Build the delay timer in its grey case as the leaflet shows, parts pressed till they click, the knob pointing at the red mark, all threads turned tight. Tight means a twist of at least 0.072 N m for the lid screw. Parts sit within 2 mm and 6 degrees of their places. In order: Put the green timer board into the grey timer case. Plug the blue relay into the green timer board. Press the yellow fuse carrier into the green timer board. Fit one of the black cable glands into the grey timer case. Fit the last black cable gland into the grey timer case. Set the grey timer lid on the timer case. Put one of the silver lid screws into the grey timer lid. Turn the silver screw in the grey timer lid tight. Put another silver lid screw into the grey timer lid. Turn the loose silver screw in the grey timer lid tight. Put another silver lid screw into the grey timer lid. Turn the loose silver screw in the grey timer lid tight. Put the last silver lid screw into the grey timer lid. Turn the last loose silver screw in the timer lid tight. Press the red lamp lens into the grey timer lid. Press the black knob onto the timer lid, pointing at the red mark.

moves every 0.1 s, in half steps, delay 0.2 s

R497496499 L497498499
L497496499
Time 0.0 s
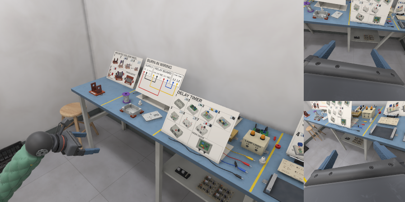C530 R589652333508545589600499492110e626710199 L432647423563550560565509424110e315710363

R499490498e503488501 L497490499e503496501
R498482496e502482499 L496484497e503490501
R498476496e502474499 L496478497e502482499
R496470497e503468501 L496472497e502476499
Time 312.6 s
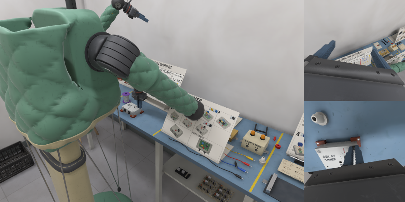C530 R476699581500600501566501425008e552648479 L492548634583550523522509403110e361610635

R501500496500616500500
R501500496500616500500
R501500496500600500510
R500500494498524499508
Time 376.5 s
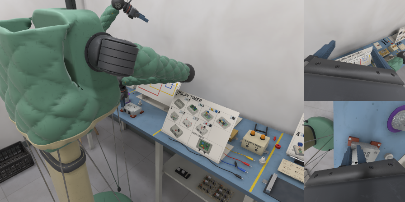C530 R445700587500600500523500597016e548607525 L492548634583550523522509403110e362610635

R500498497500500500484
hold
hold
hold
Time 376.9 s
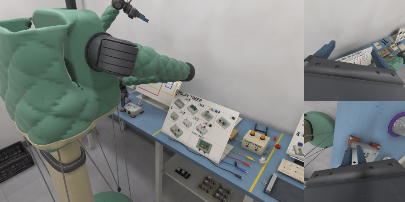C530 R445700587500600500521500598008e548607526 L492548634583550523522509403110e362610635

hold
hold
R500498497500544500500
R500498497500588500500
R498498496500608500500
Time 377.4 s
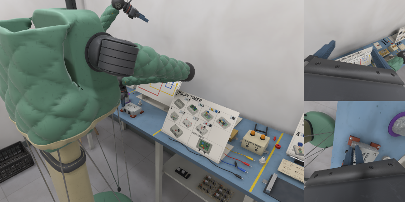C530 R445700587500600500531500595008e548608525 L492548634583550523522509403110e362610635

R498498496502608501500
R498498496502608501500
R500498497500610500500
R500498497500608500500
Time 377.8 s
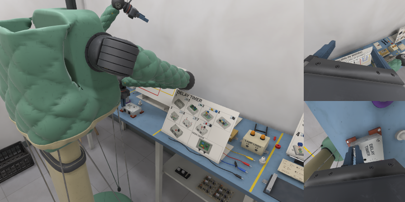C530 R445700587500600500584500554008e547618519 L492548634583550523522509403110e362610635

R500498497500606500500
R500498497500608500500
R500498497500608500500
R501498498501608498500
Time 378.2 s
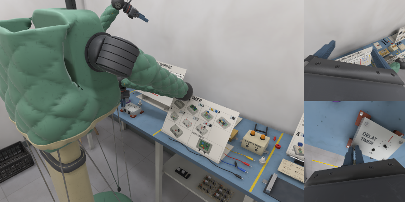C530 R444700587500600500595500468008e543635509 L492548634583550523522509403110e362610635

R501498498501608498500
R501498496500606500500
R501498496500606500500
R501498496501608498500
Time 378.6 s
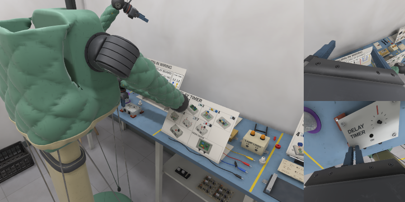C530 R444700587500600500545500411008e536648500 L492548634583550523522509403110e362610635

R500500497501602498500
R500500497500566500500
R500498497500524500500
hold
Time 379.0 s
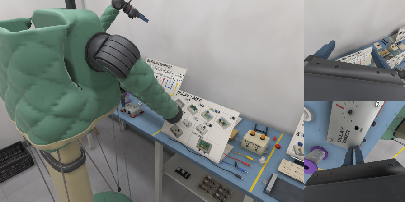C530 R445700587500600500480500402008e527660492 L492548634583550523522509403110e362610635

hold
R498498499500500500510
hold
hold
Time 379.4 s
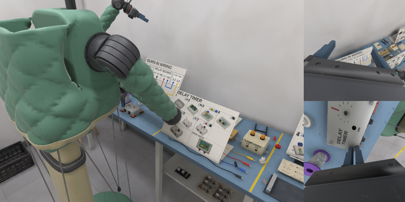C530 R445700587500600500478500403008e526660492 L492548634583550523522509403110e362610635

R500498497
hold
R500490497
R500480497
R500476497
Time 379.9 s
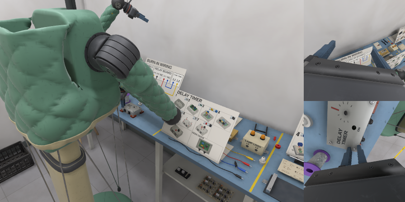C530 R445699587500600500478500402018e527660493 L492548634583550523522509403110e362610635

R500480497
hold
hold
hold
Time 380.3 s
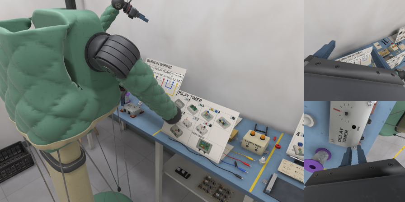C530 R445696587500600500478500402018e527659493 L492548634583550523522509403110e362610635

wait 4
Re511482515
Re530462529
Re541448538
Re542442543
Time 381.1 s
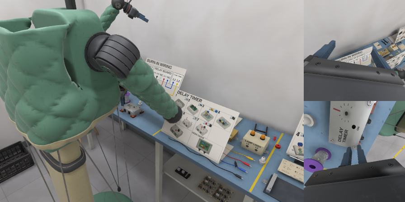C530 R444696587500600500478500402018e530656496 L492547634583550523522509403110e362610635

Re540438543
Re537436543
Re534436543
Re530436542
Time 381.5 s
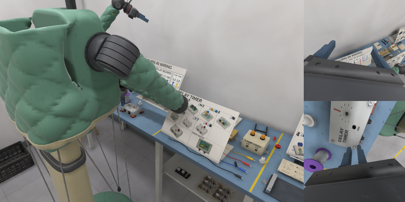C530 R445696587500600500478500402018e539643504 L492548634583550523522509403110e362610635

Re525434544
Re523430544
Re520430544
Re516430543
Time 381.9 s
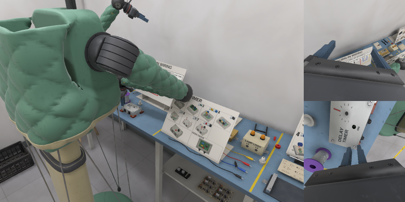C530 R445696587500600500478500402018e545629512 L492548634583550523522509403110e362610635

Re511428545
Re507426543
Re504426544
Re500426543
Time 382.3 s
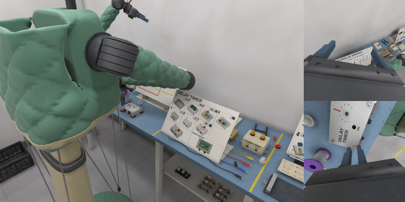C530 R445696587500600500478500402018e548614521 L492548634583550523522509403110e362610635

Re496428541
Re490426542
Re487430539
Re488456526
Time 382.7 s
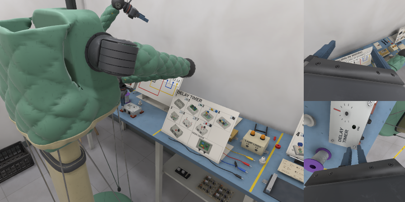C530 R445696587500600500478500403018e548597530 L492548634583550523522509403110e362610635

hold
hold
hold
R507480495500500500508
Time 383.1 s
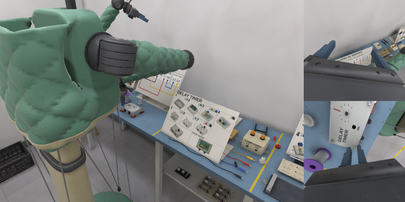C530 R445696587500600500478500403018e547591533 L492548634583550523522509403110e362610635

R514462496500500497500
R527434494500502494500e520456499
R535412491500502494500e528438495
R542398489498502493500e532432491
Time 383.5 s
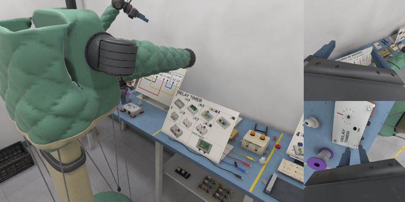C530 R448689587502600500477500403026e550586533 L492548634583550523522509403110e362610635

R540396487498504493500e532430488
R545398489498504493500e532430485
R546404490498504493500e533434481
R554412487497504492500e531442477
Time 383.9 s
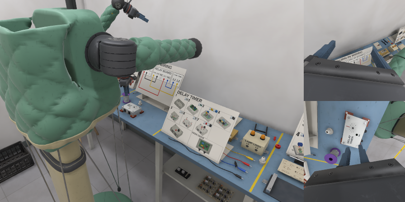C530 R456668585507600499475501403026e557570530 L492548634583550523522509403110e362610635

R559420488497502492500e532446472
R567432484498502493500e535450467
R571444483497504495500e537456461
R580454482498504493500
